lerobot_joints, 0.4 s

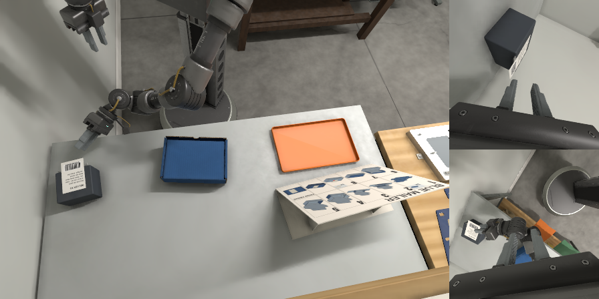R joints 121 7 -101 131 -69 12 126, 379 -61 333, 13 0 -99, -99 3 -13, 28. L joints 53 0 -116 66 60 -59 -19, 652 -32 119, 98 -11 -17, 19 18 97, 28. Torso joints 823. Base. Camera 695 520 910, -33 -13 -94, -48 88 4
{"right_j1.pos": 121.1, "right_j2.pos": 7.0, "right_j3.pos": -101.2, "right_j4.pos": 131.1, "right_j5.pos": -68.5, "right_j6.pos": 12.2, "right_j7.pos": 126.1, "right_grip.pos": 25, "left_j1.pos": 53.3, "left_j2.pos": -0.1, "left_j3.pos": -116.2, "left_j4.pos": 66.3, "left_j5.pos": 60.1, "left_j6.pos": -58.7, "left_j7.pos": -19.1, "left_grip.pos": 25, "t1.pos": 823.2, "forward.pos": 0.0, "left.pos": 0.0, "turn_left.pos": 0.0}

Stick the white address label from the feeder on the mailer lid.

{"right_j1.pos": 121.1, "right_j2.pos": 7.0, "right_j3.pos": -101.2, "right_j4.pos": 131.2, "right_j5.pos": -68.5, "right_j6.pos": 12.2, "right_j7.pos": 126.2, "right_grip.pos": 25, "left_j1.pos": 49.4, "left_j2.pos": -3.8, "left_j3.pos": -110.6, "left_j4.pos": 49.3, "left_j5.pos": 46.8, "left_j6.pos": -47.1, "left_j7.pos": -7.6, "left_grip.pos": 25, "t1.pos": 823.2, "forward.pos": 0.0, "left.pos": 0.0, "turn_left.pos": 0.0}
